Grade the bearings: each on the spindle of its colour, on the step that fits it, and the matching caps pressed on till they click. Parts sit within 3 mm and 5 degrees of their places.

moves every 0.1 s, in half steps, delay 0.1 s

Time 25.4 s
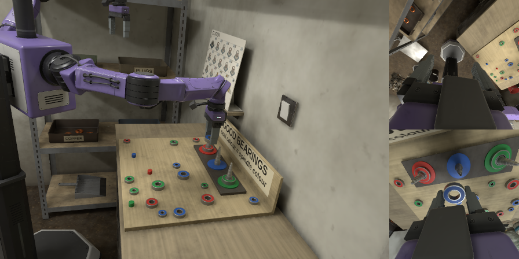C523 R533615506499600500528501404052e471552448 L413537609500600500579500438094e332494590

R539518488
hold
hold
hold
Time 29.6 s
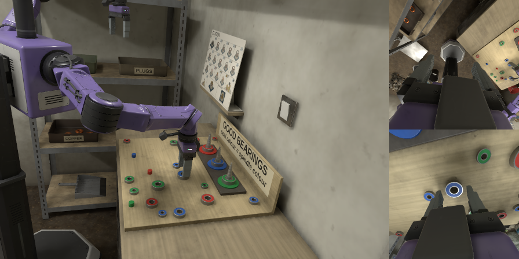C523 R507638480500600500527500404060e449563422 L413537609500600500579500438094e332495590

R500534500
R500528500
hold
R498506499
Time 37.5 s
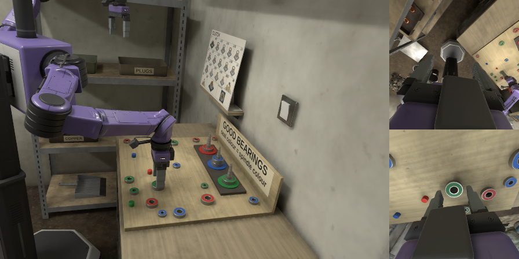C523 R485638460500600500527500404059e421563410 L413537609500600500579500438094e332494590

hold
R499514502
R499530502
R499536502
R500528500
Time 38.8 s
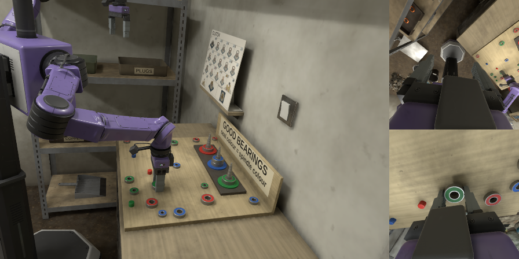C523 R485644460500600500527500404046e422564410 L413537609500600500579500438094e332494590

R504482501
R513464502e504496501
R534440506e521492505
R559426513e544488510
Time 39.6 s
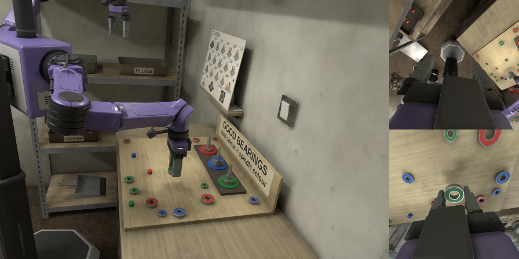C523 R501627463500600500527500404046e432562413 L413537609500600500579500438094e332494590

R614452524
R617458526
R620466526
R622474527
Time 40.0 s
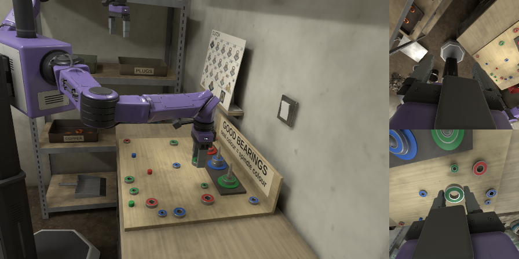C523 R521619468499600500527500404046e448559421 L413537609500600500579500438094e332494590

R621484524
R615494522
R596502519
R570506514
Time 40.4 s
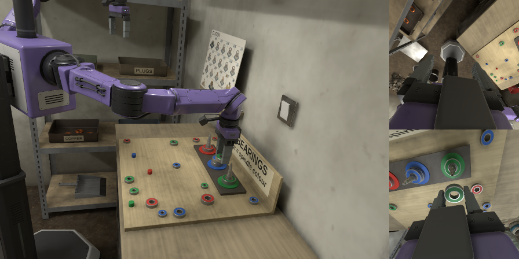C523 R542616472499600500527501404046e464556436 L413537609500600500579500438094e332494590

R539506507
hold
hold
hold
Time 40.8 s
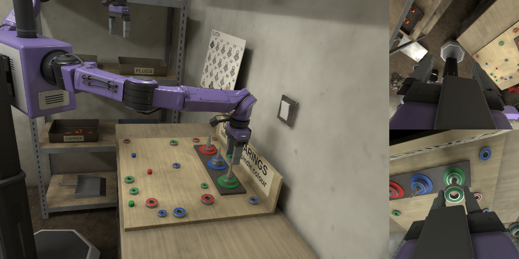C523 R549617474500600500527500404046e470555445 L413537609500600500579500438094e332494590

hold
R501518498
R503536499
R500562500
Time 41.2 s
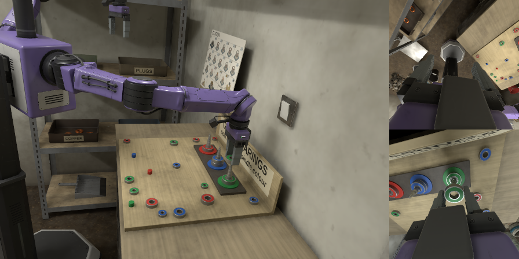C523 R549619473500600500527500404046e470555445 L413537609500600500579500438094e332494590

R500574500
R498572499
R500556500
R499540502
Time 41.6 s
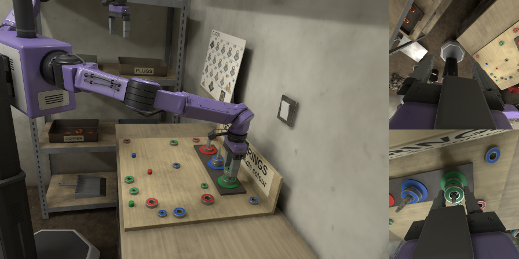C523 R549631473500600500527500404046e471556448 L413537609500600500579500438094e332494590

R498530499
R498520499
hold
hold
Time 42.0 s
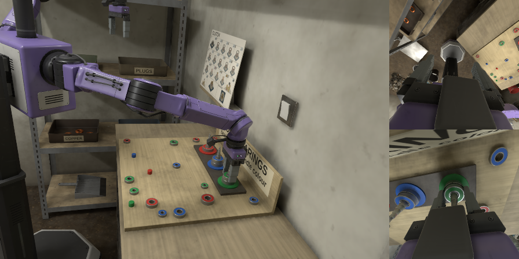C523 R549636473500600500527500404047e472557449 L413537609500600500579500438094e332494590

hold
hold
R500504500500500500513
hold
hold
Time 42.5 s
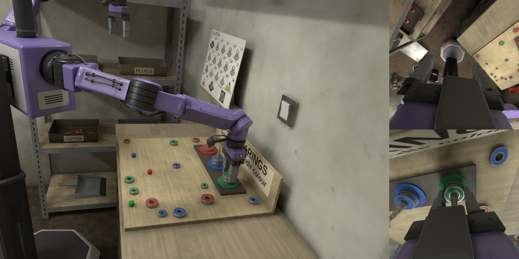C523 R549636473500600500527500404058e472557449 L413537609500600500579500438094e332494590

hold
R491496496
R476490493
R454484483
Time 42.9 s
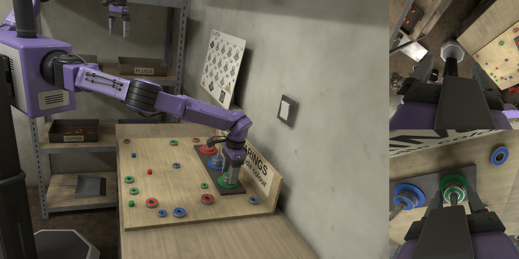C523 R548636473500600500527500404059e472557449 L413537609500600500579500438094e332494590

R429478469
R418482450
R421490427
R438504410
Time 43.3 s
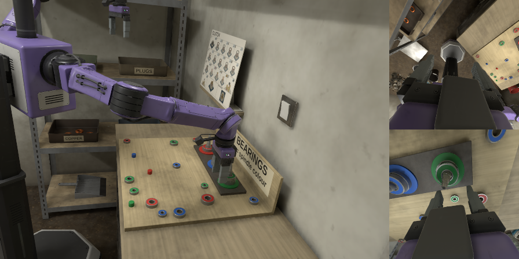C523 R537633467501600500527500404059e463557436 L413537609500600500579500438094e332494590

R462520399
R481528407
R487526426
R490518454
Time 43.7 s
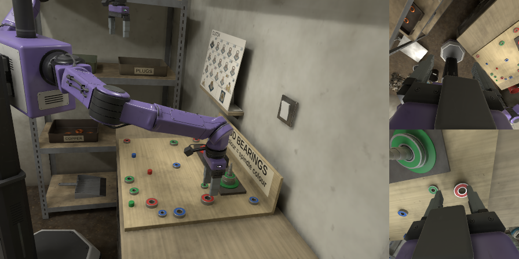C523 R530636451501600500527500404059e453559425 L413537609500600500579500438094e332494590

R491508477
hold
hold
hold
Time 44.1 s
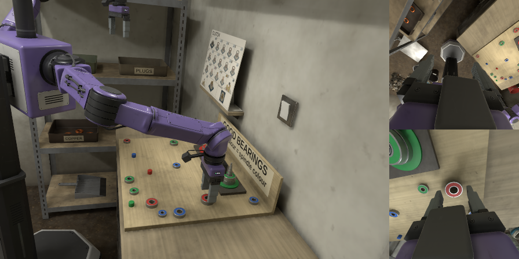C523 R529638447500600500527500404059e451559424 L413537609500600500579500438094e332494590

hold
R499516502
R499530502
R499536502
R502526501
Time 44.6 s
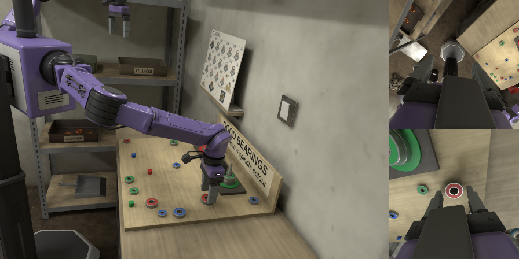C523 R528640447500600500527500404059e452559424 L413537609500600500579500438094e332494590

R502514501
R500506500
hold
R498500499500500500476
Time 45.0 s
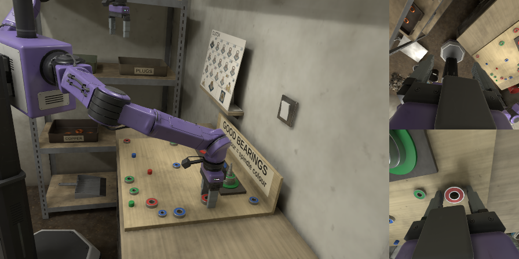C523 R529644447500600500527500404059e453559425 L413537609500600500579500438094e332494590

hold
hold
hold
R501496503
R499482512
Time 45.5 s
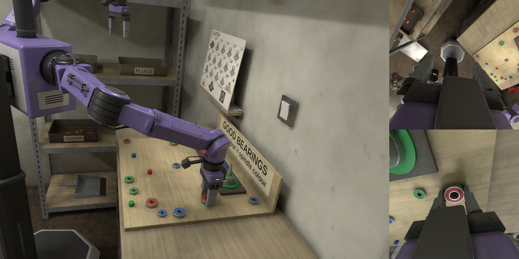C523 R529644447500600500527500404046e453559425 L413537609500600500579500438094e332494590

R501464527
R501444559
R503430589
R503428613
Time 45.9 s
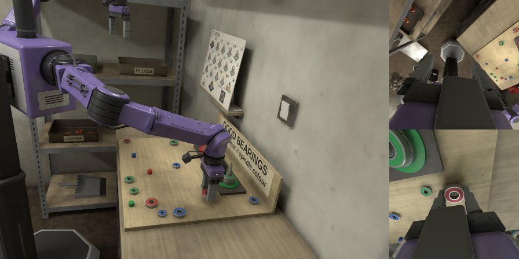C523 R529639451500600500527500404046e453559425 L413537609500600500579500438094e332494590

R503434620
R503442625
R503446628
R504448630
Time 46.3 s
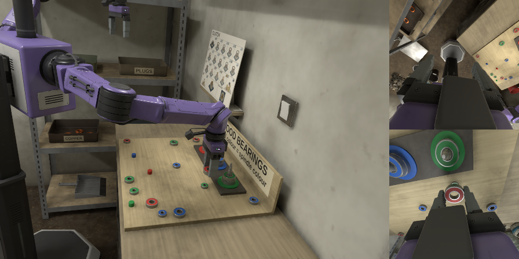C523 R530628471500600500527500404046e458557429 L413537609500600500579500438094e332494590

R504452630
R503458632
R503464632
R503470635
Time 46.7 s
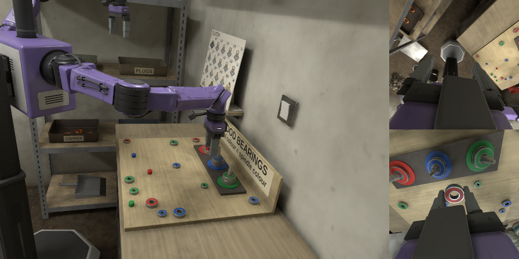C523 R530619493500600500527500404046e466556440 L413537609500600500579500438094e332494590

R505476636
R505488636
R503498632e535498601
R502510608
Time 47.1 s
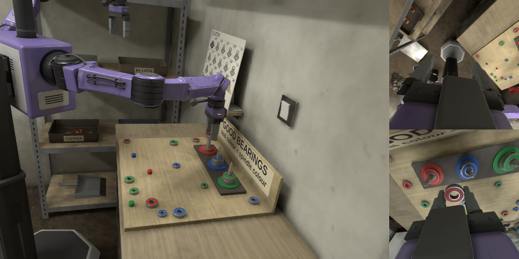C523 R531615517500600500527500404046e474553456 L413537609500600500579500438094e332494590

R500518579
R501516542
hold
hold
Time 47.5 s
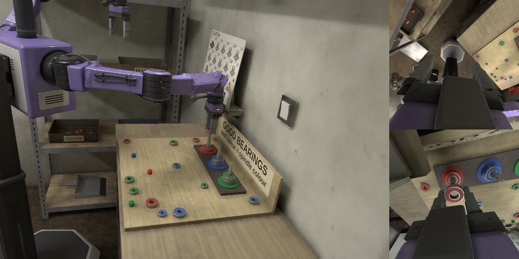C523 R531617533500600500527500404046e478554469 L413537610500600500579500438094e332495590

hold
hold
R500516500
R500536500
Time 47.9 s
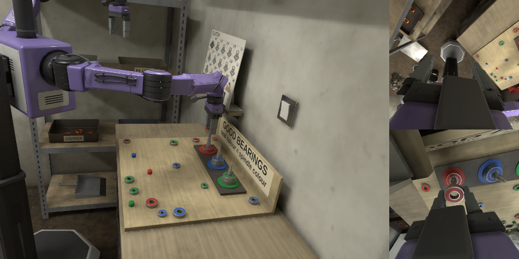C523 R531618533500600500527500404046e478554469 L413537609500600500579500438094e332495590

R500562500
R500576500
R500572500
R500556500
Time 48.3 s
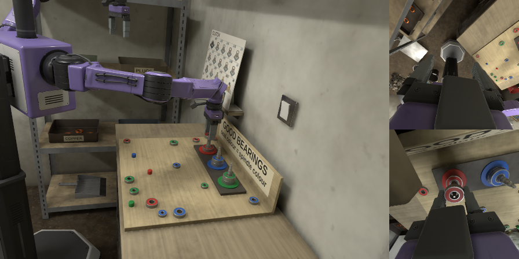C523 R531627534500600500527500404046e478556471 L413537609500600500579500438094e332495590

R500540500
R498530499
R498518499
R500508500
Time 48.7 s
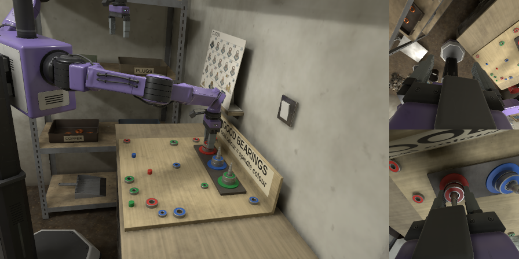C523 R532636534500600500527500404046e478559472 L413537609500600500579500438094e332495590

hold
hold
hold
R500504500500500500514
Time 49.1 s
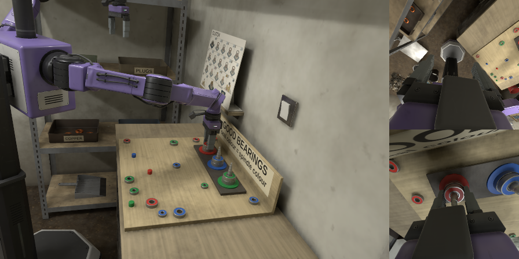C523 R532636534500600500527500404046e478559473 L413537609500600500579500438094e332494590

hold
hold
hold
R498496499
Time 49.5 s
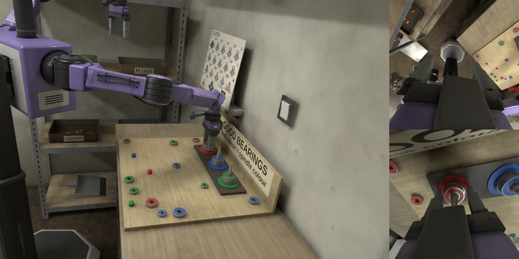C523 R532637534500600500527500404060e478559472 L413537609500600500579500438094e332495590

R498480499
R498460499500500500493
R493430503e498484484
R487406505e498478477
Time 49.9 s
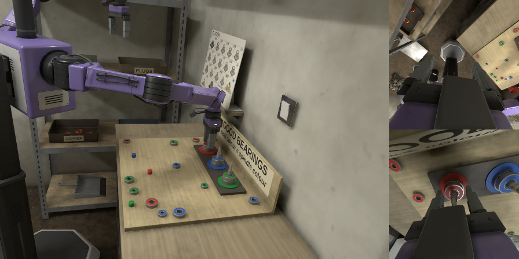C523 R531633534500600500527500404053e478558472 L413537609500600500579500438094e332495590

R467394514e497476476
R447400517
R419430527
R401462532
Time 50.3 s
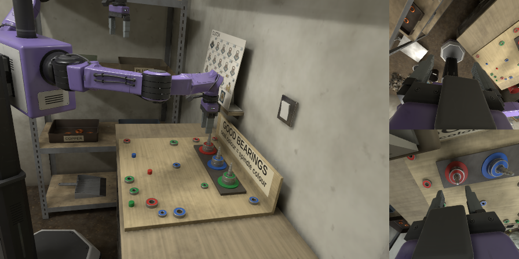C523 R525616536501600501527500404053e478554467 L413537609500600500579500438094e332494590

R391504537
R391532537
R399560535
R408576532
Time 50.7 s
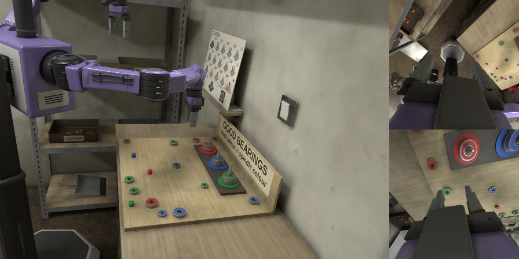C523 R507616542501600500527500404053e477552464 L413537609500600500579500438094e332494590

R424592526e505526518 Le500500500
R438598521
R459586514
R476564508
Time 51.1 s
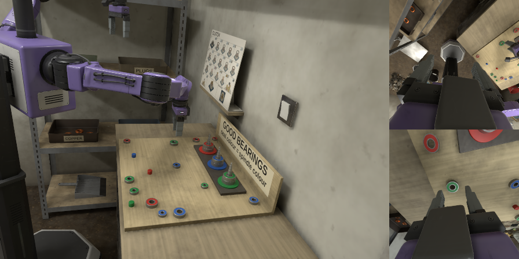C523 R494632546500600500527500404053e477556466 L413537609500600500579500438094e332494590

R491536503
hold
hold
hold
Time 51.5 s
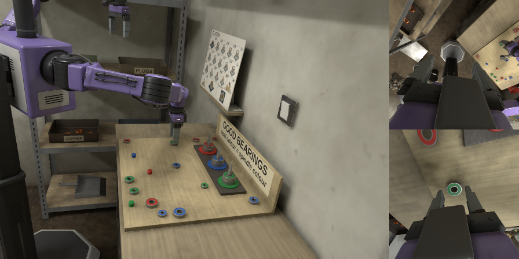C523 R492638547500600500527500404053e478558468 L413537609500600500579500438094e332494590

R500516500
R500530500
R500538500
R500528500
R500514500
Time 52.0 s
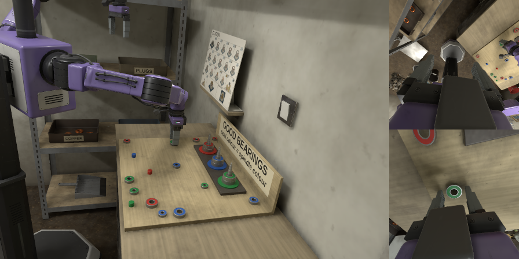C523 R492642547500600500527500404053e478559469 L413537609500600500579500438094e332494590

R500506500500500500500
hold
R500500500500500500476
hold
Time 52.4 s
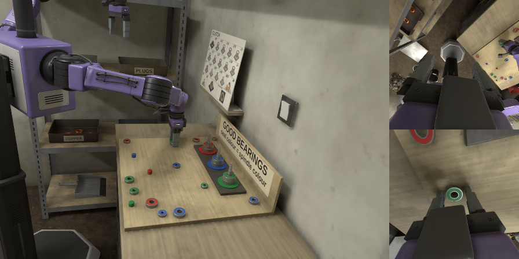C523 R492644547500600500527500404053e478559470 L413537609500600500579500438094e332494590

hold
hold
R501496498
R506484492500498500500
R513468480
